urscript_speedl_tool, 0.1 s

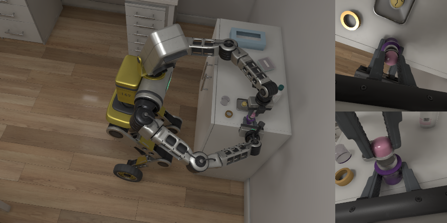R 508 1273 725, 16 39 91, 99 0 -17, 38. L 508 1209 726, 0 100 0, 100 0 1, 24. Base. Camera 1289, 6 86 51, 100 -7 0

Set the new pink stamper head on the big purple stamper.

speedl(in_tool([0.000, 0.000, 0.000, 0.00, 0.00, 0.00]), a=5) # right
rq_move(254) # right
speedl(in_tool([-0.001, 0.000, 0.047, 0.00, 0.00, 0.00]), a=5) # left
rq_move(210) # left
set_base([0.000, 0.000, 0.00])
